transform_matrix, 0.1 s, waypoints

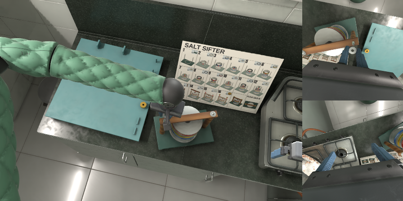R 548 -424 304, 0 0 -100, 0 100 0, 110. L 626 16 234, 0 0 -100, 5 100 0, 23. Camera 333 3 1088, 37 9 -93, 24 -97 0
right matrix: -1.000 0.001 -0.002 0.548 0.001 1.000 0.000 -0.424 0.002 0.000 -1.000 0.304; gripper: 0.110
left matrix: -0.999 0.055 0.000 0.626 0.055 0.998 0.004 0.016 0.000 0.004 -1.000 0.234; gripper: 0.023

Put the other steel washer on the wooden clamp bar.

right matrix: -1.000 0.001 -0.002 0.548 0.001 1.000 -0.002 -0.424 0.002 -0.002 -1.000 0.304
left matrix: -0.998 0.055 -0.001 0.613 0.055 0.998 0.004 0.016 0.001 0.004 -1.000 0.219; gripper: 0.000
